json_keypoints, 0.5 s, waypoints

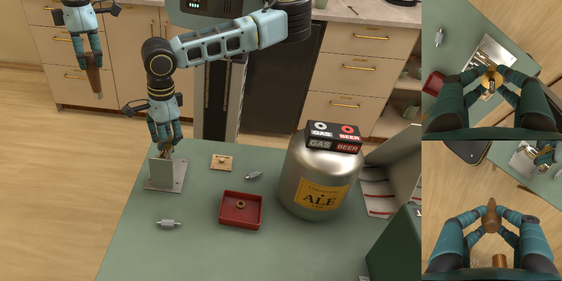R 475 -205 1108, 0 0 -100, 79 62 0, 11, tips 19 -14 130, 19 13 130, -19 12 130, -19 -13 130. L 524 -6 950, 0 0 -100, -72 -69 0, 15, tips 19 15 130, 19 -16 131, -19 -15 130, -19 14 130. Camera 1074 231 1464, -74 -16 -65, -25 97 4
{"right": {"points": [474.4, -205.6, 1227.9, 462.4, -214.6, 1107.8, 486.8, -195.4, 1107.9], "thumb": [18.5, -14.2, 130.0], "index": [18.6, 13.0, 129.9], "middle": [-18.6, 11.9, 130.0], "ring": [-18.6, -12.5, 130.3]}, "left": {"points": [523.9, -6.4, 1070.4, 511.3, -18.0, 950.4, 536.5, 6.0, 950.4], "thumb": [19.3, 15.4, 130.2], "index": [18.6, -15.6, 130.5], "middle": [-18.6, -14.7, 130.1], "ring": [-18.6, 14.5, 130.2]}}

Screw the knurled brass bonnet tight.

{"right": {"points": [474.5, -205.5, 1227.8, 466.7, -211.2, 1107.8, 482.6, -198.6, 1107.8], "thumb": [17.7, -5.4, 126.9], "index": [22.6, -1.0, 123.0], "middle": [-13.6, -0.2, 124.2], "ring": [-13.6, 0.4, 124.4]}, "left": {"points": [524.9, -6.6, 1071.5, 516.3, -1.1, 951.5, 534.0, -11.0, 951.5], "thumb": [18.3, 8.5, 127.2], "index": [19.6, -3.5, 125.5], "middle": [-17.6, -4.4, 126.1], "ring": [-17.6, 3.6, 125.3]}}
